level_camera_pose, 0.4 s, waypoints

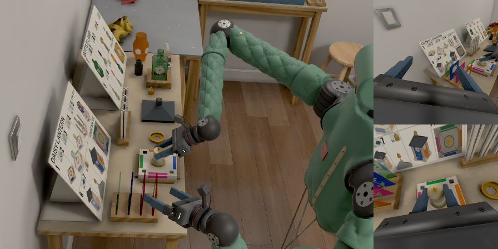R 8 1276 1409, -82 58 -3, -3 0 100, 37. L 24 1077 1010, -78 11 62, 60 43 67, 110. Camera 2115, 6 63 78, 100 -9 0
R502819602418558497497500600037 L506769503422511562560543567110

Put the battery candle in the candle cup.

R502819602419558497497500600057
